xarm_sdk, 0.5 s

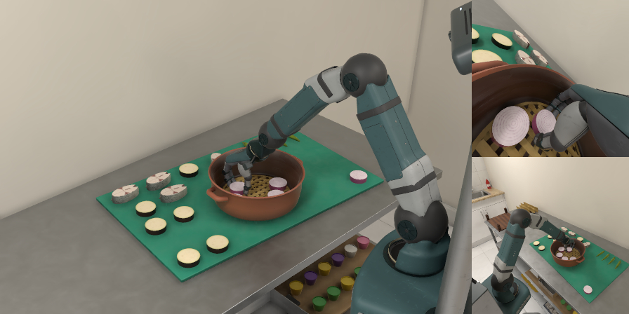R 603 -133 39, 0 0 -100, 96 -27 0, 43, tips 15 15 124, 21 74 125, 4 73 125. Base. Camera -178 1218 1080, 43 -74 -52, -86 -50 0
arm.set_servo_cartesian([603.3, -133.2, 38.9, 179.8, -0.1, 74.5])
arm.set_gripper_position(382)
arm.move_thumb(15.4, 15.2, 124.1)
arm.move_index(21.0, 73.9, 125.2)
arm.move_middle(3.8, 72.7, 125.0)
base.move(0.0, 0.0, 0.0)

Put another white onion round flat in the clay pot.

arm.set_servo_cartesian([603.3, -133.2, 46.9, 179.8, 0.0, 74.5])
arm.set_gripper_position(450)
arm.move_thumb(15.6, 10.4, 124.4)
arm.move_index(21.0, 78.5, 125.5)
arm.move_middle(3.8, 77.2, 125.4)
base.move(-0.1, 0.0, 0.0)
